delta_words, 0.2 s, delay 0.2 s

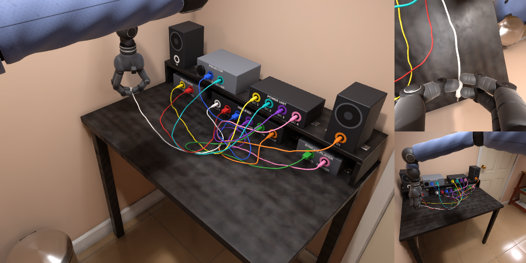R -255 664 1145, -5 100 5, -95 -4 -32, 0, tips 0 -13 158, 15 8 159, -15 11 160. Base. Camera 775, 1 60 80, 100 -1 0

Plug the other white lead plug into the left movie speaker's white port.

R right 34 up 10 away 53 cw 17 tipleft 1 close 1t500522484i500483489m500480488
